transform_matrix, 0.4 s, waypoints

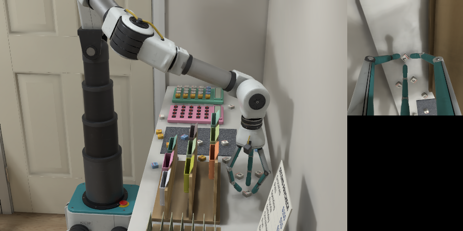R 567 -528 31, 0 0 -100, -78 62 0, 34, tips 0 -23 200, 20 12 199, -20 11 199. Base. Camera 465 -1842 853, -8 91 -41, 100 9 0
matrix: -0.624 -0.781 -0.001 0.567 -0.781 0.624 0.003 -0.528 -0.002 0.003 -1.000 0.031; gripper: 0.034; thumb: 0.000 -0.023 0.200; index: 0.020 0.012 0.199; middle: -0.020 0.011 0.199
base: 0.000 0.000 0.000

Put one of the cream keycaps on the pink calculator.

matrix: -0.652 -0.758 -0.002 0.568 -0.758 0.652 0.002 -0.527 -0.001 0.003 -1.000 0.014; thumb: 0.000 -0.024 0.199; middle: -0.020 0.012 0.199
